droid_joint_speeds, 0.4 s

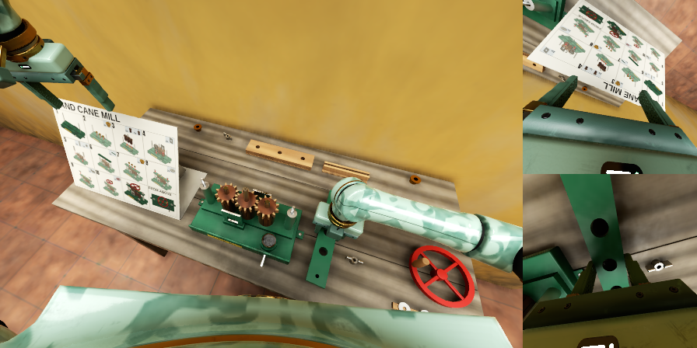R joints 44 43 -76 116 80 -103 -58, 332 -176 37, 0 -1 -100, -34 -94 1, 50. L joints 122 69 -112 96 128 -103 58, 484 425 340, 15 1 -99, -1 100 1, 110. Torso joints 376. Base. Camera 125 4 622, 57 4 -82, 6 -100 0

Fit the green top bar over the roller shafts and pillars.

[0.57, -0.02, -0.02, 0.40, 0.81, -0.54, 0.33, 0.64, 0.00, 0.00, 0.00, 0.00, 0.00, 0.00, 0.00, 0.00, 0.000, 0.000, 0.000, 0.000]
